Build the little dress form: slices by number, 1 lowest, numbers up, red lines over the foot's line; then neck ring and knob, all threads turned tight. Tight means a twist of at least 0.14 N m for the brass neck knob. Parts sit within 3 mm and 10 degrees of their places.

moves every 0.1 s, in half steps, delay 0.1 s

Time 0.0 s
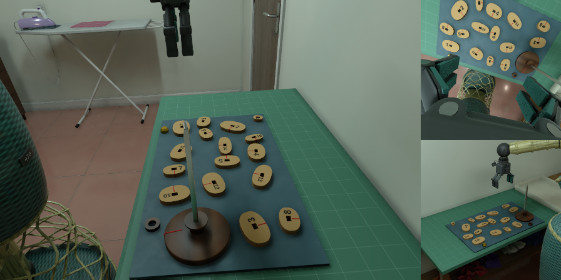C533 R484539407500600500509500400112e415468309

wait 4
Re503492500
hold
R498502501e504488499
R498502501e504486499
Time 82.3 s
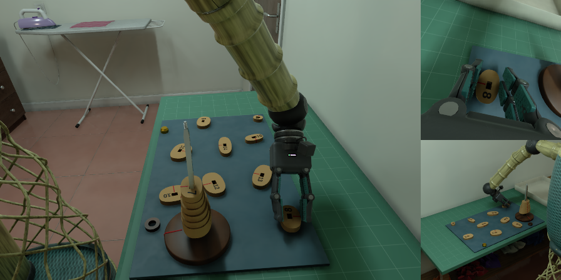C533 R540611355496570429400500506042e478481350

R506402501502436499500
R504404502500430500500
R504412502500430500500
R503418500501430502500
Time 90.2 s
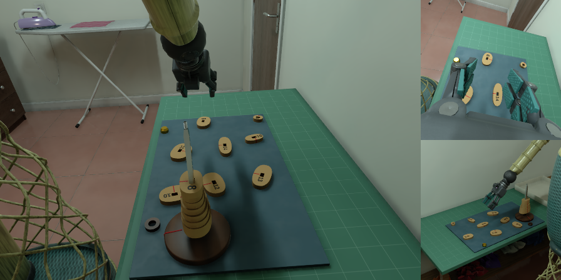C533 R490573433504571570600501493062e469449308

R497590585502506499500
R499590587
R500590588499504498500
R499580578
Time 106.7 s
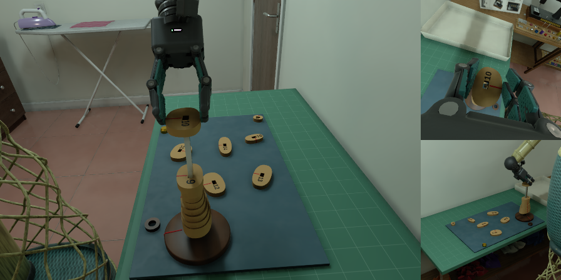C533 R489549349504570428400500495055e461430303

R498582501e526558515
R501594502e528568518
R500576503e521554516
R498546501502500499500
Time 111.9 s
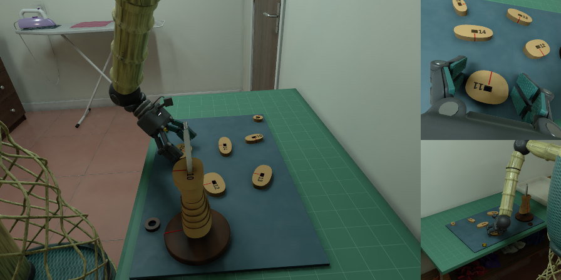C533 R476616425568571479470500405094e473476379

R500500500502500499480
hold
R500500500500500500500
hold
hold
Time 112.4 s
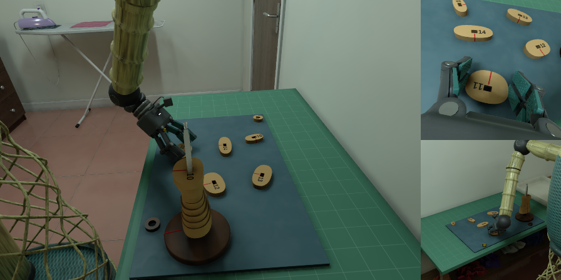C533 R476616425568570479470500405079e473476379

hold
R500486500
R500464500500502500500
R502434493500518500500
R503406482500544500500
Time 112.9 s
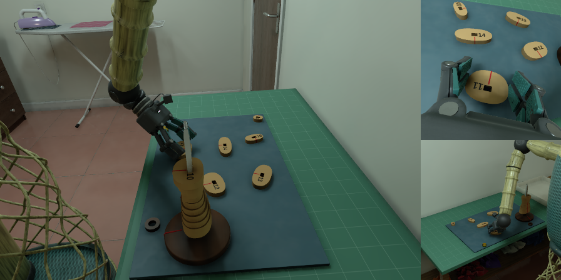C533 R476612425568570479470500405079e473473378

R506392472498562501500e507444452
R508392462498570501500
R512402454497572500500
R511408450497574500500
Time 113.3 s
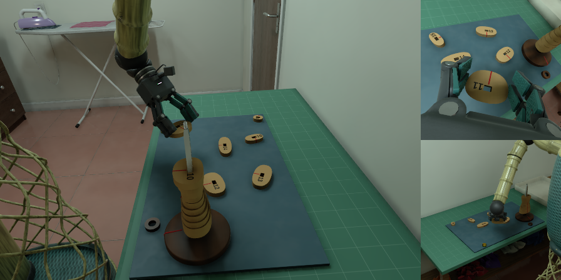C533 R477590419553571454434501425079e474461369

R508414450497576500500
R508418447499576498500
R508422444500576500500
R510426443498576501500e501480413
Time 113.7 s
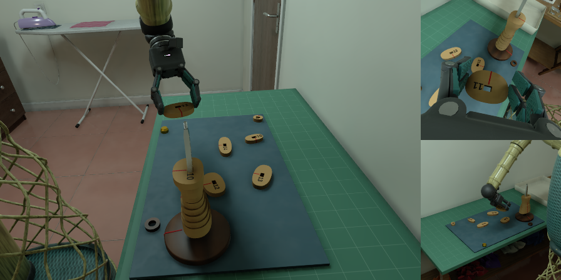C533 R479571408521571432404501472079e475453355

R507430440498576501500e494464430
R506436438498576501500e486446436
R509438438498574501500
R509442433498572501500
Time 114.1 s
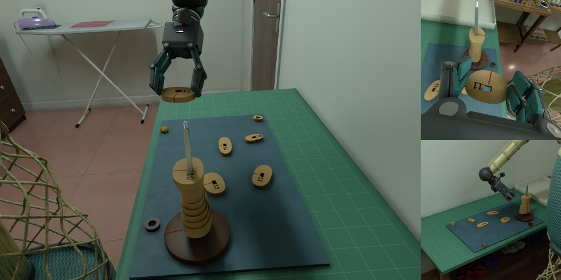C533 R481555395480571432404500528079e473444338

R512448426498572501500
R512454423498570501500
R509460420498568501500
R510468417498566501500
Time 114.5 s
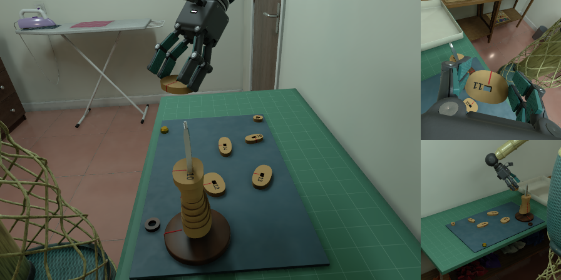C533 R483544379448571452433500574079e469440315

R513480412500564500500
R515490405500560500500
R513498415500550500500e455520392
R508506434498536501500e464532413
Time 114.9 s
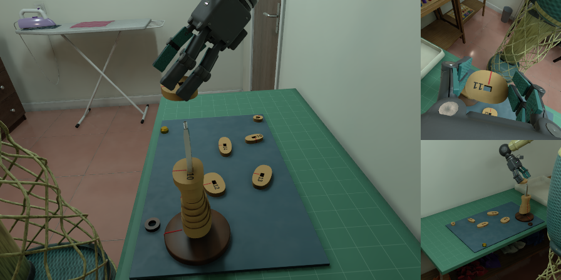C533 R485539360431571483476500597079e459438288

R507506461498522501500
R504502486
hold
R498500504499500498500
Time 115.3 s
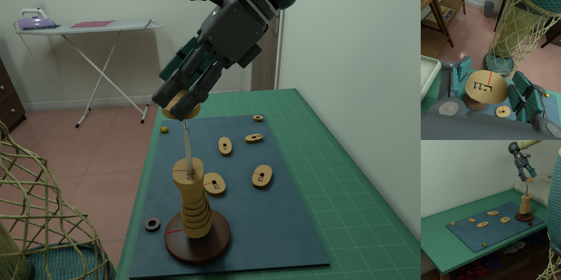C533 R487540349429570496495500600079e454443276

hold
hold
R497518500
R497536503499502498500
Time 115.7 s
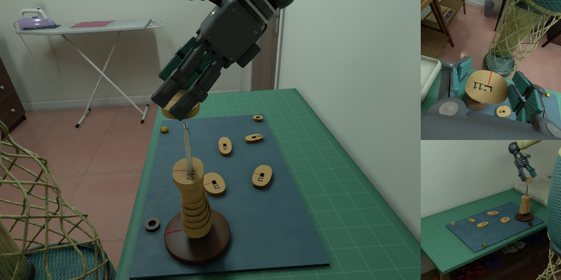C533 R487540349429571496495500600079e453443276

R497548503
R498554501
R500558500
R500558500
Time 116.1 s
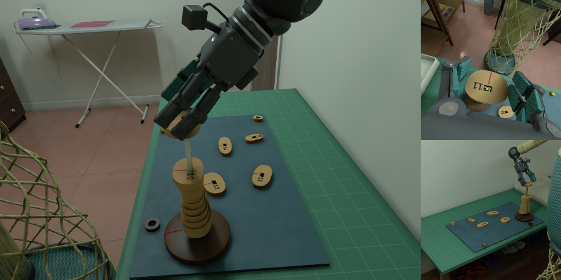C533 R486550350429571496496501600079e456447277

R498570501
R498578501
R498564501
R500540500
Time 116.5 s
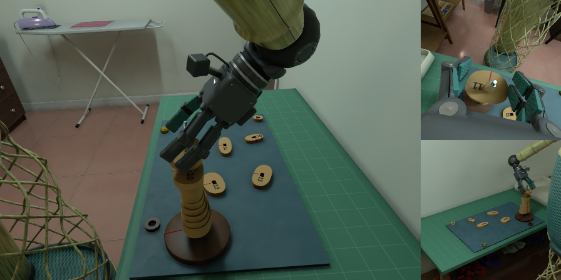C533 R486565350429571496496501600079e460456280

R500518500
hold
R498498501
hold
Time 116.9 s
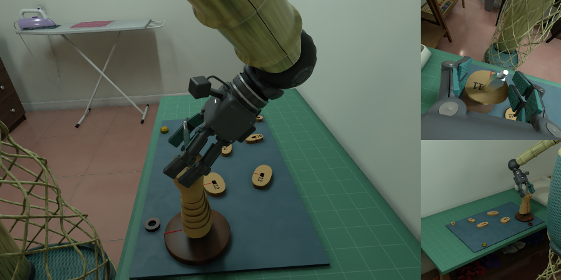C533 R486571350430571496496501600079e461459281

R498498501500500500517
hold
hold
hold
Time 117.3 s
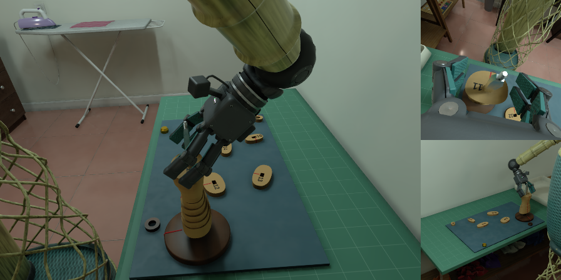C533 R486571350430571496496501600095e461458281

R503498500
R514486501
R529470504
R551456512500498500500
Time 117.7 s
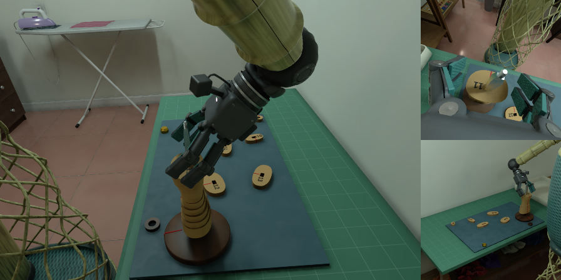C533 R488570350430571496496501600096e461458282

R569452521500496500500
R578470545500492500500
R579500567500490500500
R563536580500488500500
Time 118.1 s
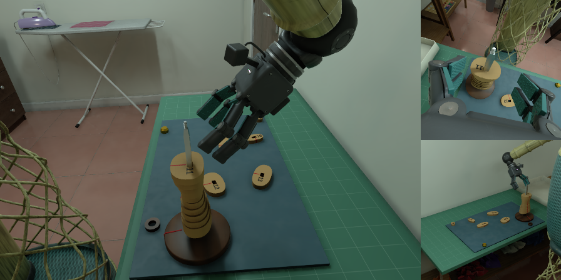C533 R502561355430571494493500600096e465456291

R542564582500486500500
R517582577500486500500
R497592569500486500500
R483598561500486500500
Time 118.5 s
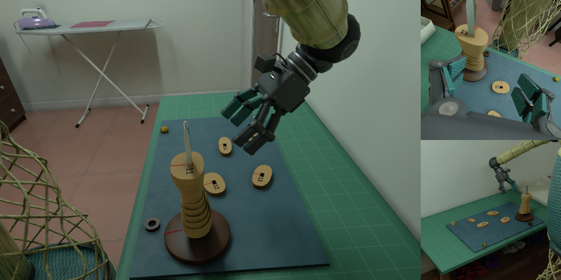C533 R512572372430570488483500599096e474469313

R472600554502488499500
R464602548500488497500
R462598542500490497500
R467578535502492499500
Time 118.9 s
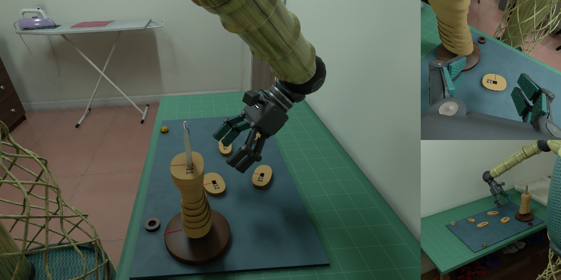C533 R507594384431570481473500596096e477483327

R475554523500494500500
R486528511
R495508504
hold
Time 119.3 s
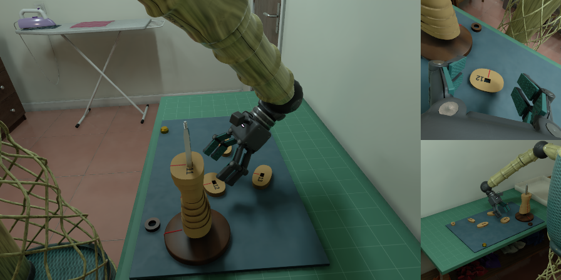C533 R502607390432570478469500595096e477492334

hold
R485516494
R474532490
R477534491
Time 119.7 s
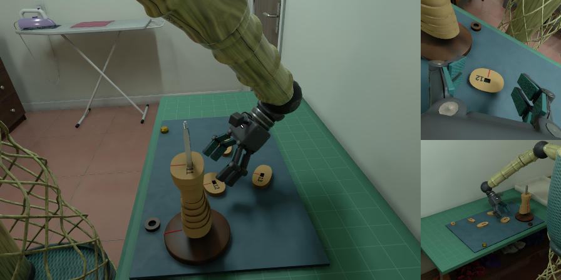C533 R501609389432570478469500595096e477492333

R485528494
R490520498
R494512499
R497504500
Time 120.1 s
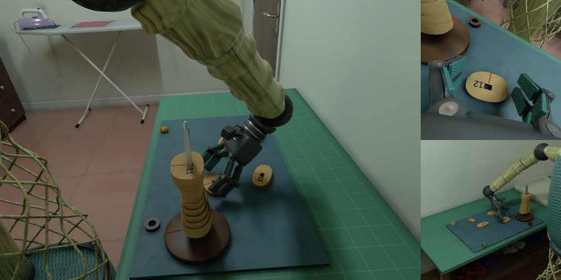C533 R497615388432570478469500595096e476496332

hold
hold
hold
R498500501502500499480
hold
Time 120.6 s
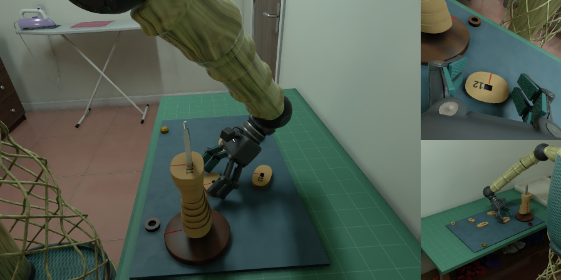C533 R496616387432570478469500595096e476496332

hold
hold
R500500500
hold
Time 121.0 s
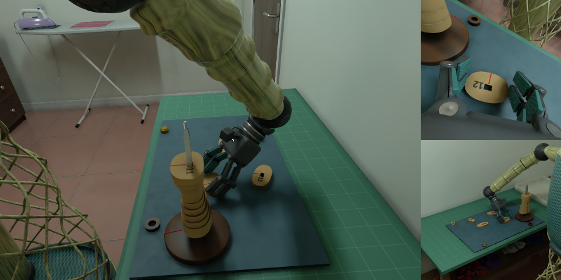C533 R496616388433571478469500595081e476496332

R500486500
R500464500
R499430498500502500500
R493394498498506501500
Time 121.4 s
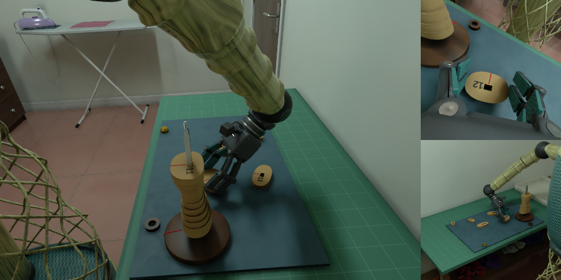C533 R496610387433571478469500595081e476493330

R490372498498510501500
R489366493500510500500
R488368489501510502500
R486370483500512503500
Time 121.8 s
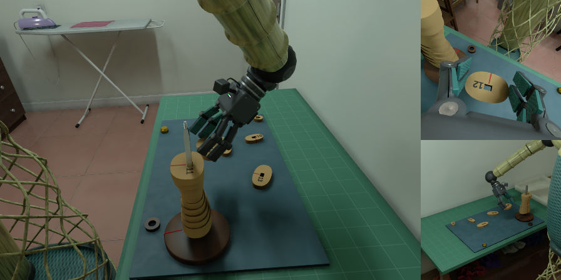C533 R494583386432572483475500597081e476474320

R484372474500512503500
R485372466500512503500
R485380453500512503500
R485390435498512501500
